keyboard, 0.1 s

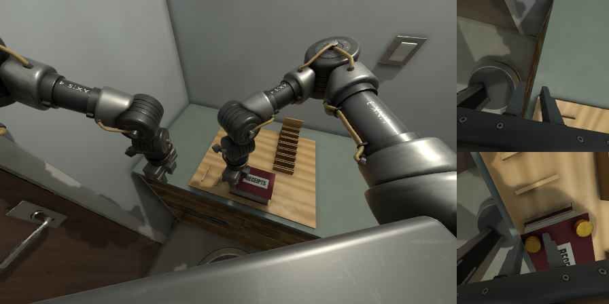R 25 519 275, 0 100 0, 45 0 89, 33. L -230 500 289, -13 99 5, 33 0 94, 26. Base. Camera 611, 0 78 63, 100 0 0

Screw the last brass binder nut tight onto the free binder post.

R> d1 q11
